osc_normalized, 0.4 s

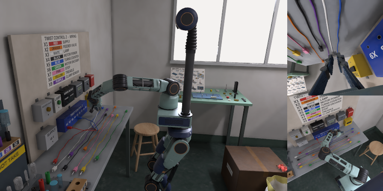R 618 -209 78, 12 -75 -65, 99 16 1, 15. Base. Camera 44 1430 744, 11 -95 -30, -99 -12 2

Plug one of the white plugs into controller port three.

[-0.085, 0.251, 0.487, -0.001, -0.004, 0.408, 1.00, 0.000, 0.000, 0.000]
